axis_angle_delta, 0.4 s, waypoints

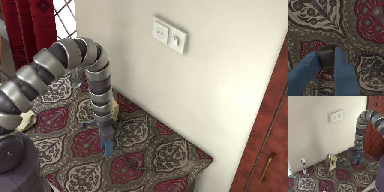R 498 -19 927, 6 1 -100, 44 90 3, 32. Camera -309 -876 2420, 55 45 -70, 67 -74 5

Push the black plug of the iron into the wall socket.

position: 4.6 0.3 5.0; rotation: 0.15 -0.40 -0.90 28.9; gripper: 0.2
